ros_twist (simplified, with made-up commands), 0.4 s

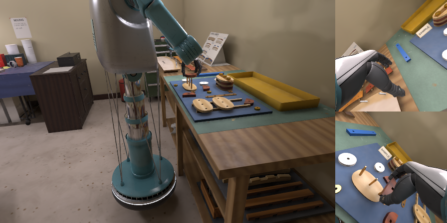R 324 -118 972, 0 0 -100, 100 -9 0, 60, tips 15 9 124, 21 79 125, 4 88 126. L 403 244 1040, 0 0 -100, -99 16 0, 84, tips 15 3 125, 21 -96 125, 4 -96 125. Base. Camera -218 -1164 1266, 32 85 -41, 93 -37 -5

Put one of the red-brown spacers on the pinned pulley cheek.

right_twist: {linear: {x: -0.002, y: -0.003, z: -0.049}, angular: {x: -0.05, y: 0.00, z: 0.06}}
right_gripper: {position: 0.045}
right_thumb: {thumb_x: 0.000, thumb_y: 0.000, thumb_z: 0.000}
right_index: {index_x: 0.000, index_y: 0.000, index_z: 0.000}
right_middle: {middle_x: 0.000, middle_y: 0.000, middle_z: 0.000}
left_twist: {linear: {x: 0.000, y: 0.000, z: 0.000}, angular: {x: 0.00, y: 0.00, z: 0.00}}
left_gripper: {position: 0.084}
left_thumb: {thumb_x: 0.000, thumb_y: 0.000, thumb_z: 0.000}
left_index: {index_x: 0.000, index_y: 0.000, index_z: 0.000}
left_middle: {middle_x: 0.000, middle_y: 0.000, middle_z: 0.000}
cmd_vel: {linear: {x: 0.000, y: 0.000}, angular: {z: 0.000}}
